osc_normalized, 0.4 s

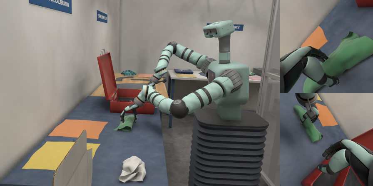R 482 -85 117, -8 -2 -100, 95 30 -8, 23, tips 12 21 104, 18 57 105, 3 58 105. L 583 105 28, 0 0 -100, -99 -10 0, 56, tips 12 -5 105, 18 -74 105, 3 -74 105. Base. Camera 457 1514 528, 5 -97 -23, -100 -6 4

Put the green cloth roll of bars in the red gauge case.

[0.000, 0.000, 0.000, 0.000, 0.000, 0.000, 0.42, 0.000, 0.000, 0.000, 0.000, 0.000, 0.000, 0.000, 0.000, 0.000, -0.004, 0.003, -0.076, 0.000, 0.000, 0.000, -0.40, 0.000, 0.000, 0.000, 0.000, 0.000, 0.000, 0.000, 0.000, 0.000, 0.000, 0.000, 0.000]
